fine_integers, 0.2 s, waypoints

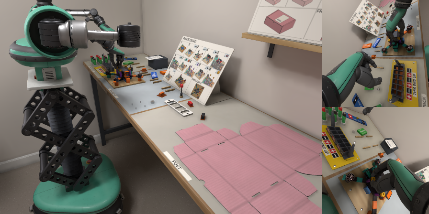R 359 133 92, 0 0 -100, 87 50 0, 7, tips 15 35 124, 23 58 125, 6 56 124, -11 43 56, -22 42 51. L 384 353 185, 0 0 -100, -64 77 0, 21, tips 15 -22 125, 16 -72 125, 6 -44 75, -10 -40 66, -21 -39 60. Base. Camera 2 -1163 494, 40 79 -47, 89 -46 -1
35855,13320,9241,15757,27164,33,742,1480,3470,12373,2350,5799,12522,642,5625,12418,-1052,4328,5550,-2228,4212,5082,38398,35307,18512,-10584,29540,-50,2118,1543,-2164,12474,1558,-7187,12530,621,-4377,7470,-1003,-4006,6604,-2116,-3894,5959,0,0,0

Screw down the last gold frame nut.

35891,13381,9183,20720,23530,-16,0,1602,4336,12131,2224,5248,12312,626,5311,12284,-1079,4368,5522,-2191,4219,5096,38378,35358,18509,-10585,29539,-64,2074,1554,-2164,12476,1549,-7088,12543,542,-4381,7523,-1008,-4012,6650,-2084,-3886,5967,8,2,-1
